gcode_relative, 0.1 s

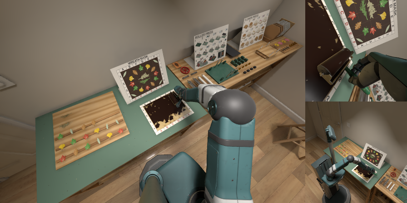R 422 527 66, 47 -1 -88, 3 100 0, 10, tips 16 33 124, 24 58 125, 7 58 125. Base. Head 58 60. Camera -24 231 788, 26 42 -87, 85 -53 0

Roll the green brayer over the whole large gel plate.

G91 G1 X-29.1 Y0.9 Z-2.5 A0.1 B2.4 C0.0 S0.0
